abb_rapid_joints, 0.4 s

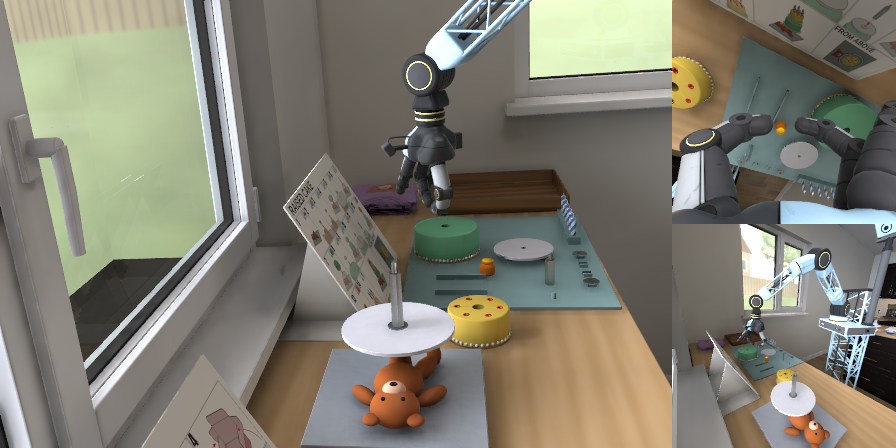R joints -26 48 -22 86 21 49 44, 810 152 955, 2 -1 -100, 68 -73 2, 27, tips 0 -26 158, 30 124 158, 0 24 160, -30 125 157. Torso joints 557. Camera 235 1447 1398, 51 -81 -31, -86 -51 -9
MoveAbsJ [-25.6,48.1,-21.5,86.2,20.6,48.5,44.3], vmax, fine, tool0;
g_MoveTo 26.5;
Set_thumb [0.0,-26.2,157.6];
Set_index [30.3,124.1,157.6];
Set_middle [0.0,23.7,160.1];
Set_ring [-30.3,124.5,157.2];
Set_torso [556.5];

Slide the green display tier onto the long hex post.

MoveAbsJ [-18.0,51.0,-22.0,83.6,22.1,48.8,38.6], vmax, fine, tool0;
Set_thumb [0.0,-26.0,157.6];
Set_index [30.3,124.6,157.4];
Set_middle [0.0,24.2,160.2];
Set_ring [-30.3,124.6,157.4];
